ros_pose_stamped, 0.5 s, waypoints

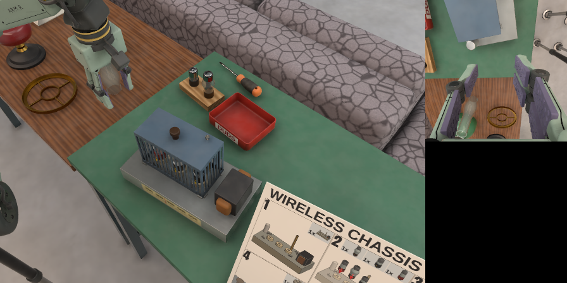R 573 52 288, 3 1 -100, -98 -18 -3, 50. Base. Camera 452 -512 833, 32 49 -81, 83 -56 -2
pose: {position: {x: 0.5730, y: 0.0525, z: 0.2884}, orientation: {x: -0.769, y: 0.639, z: -0.011, w: 0.012}}
gripper: {position: 0.0501}
base: {forward: 0.0000, left: 0.0000, turn_left: 0.000}

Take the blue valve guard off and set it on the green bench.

pose: {position: {x: 0.5803, y: 0.0272, z: 0.2785}, orientation: {x: -0.353, y: 0.931, z: -0.023, w: 0.095}}
